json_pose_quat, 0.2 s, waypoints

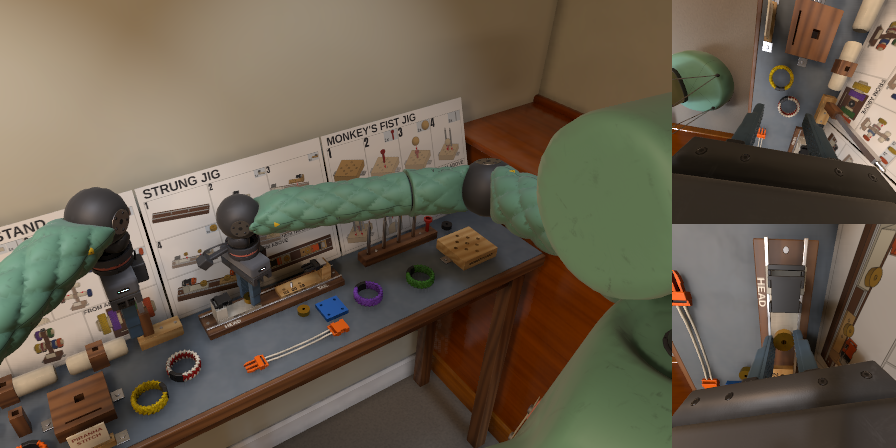R 826 -50 47, 1 0 -100, 100 8 1, 26. L 762 213 202, -1 0 -100, 98 -18 0, 54. Camera 25 376 871, 62 -52 -58, -65 -76 -2
{"right": {"position": [0.826, -0.050, 0.047], "rotation": [0.001, 0.678, 0.735, 0.003], "gripper": 0.026}, "left": {"position": [0.762, 0.213, 0.202], "rotation": [0.001, -0.767, -0.642, 0.002], "gripper": 0.054}}

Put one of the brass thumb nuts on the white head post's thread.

{"right": {"position": [0.825, -0.049, 0.048], "rotation": [0.000, 0.824, 0.567, 0.005], "gripper": 0.015}, "left": {"position": [0.761, 0.213, 0.202]}}
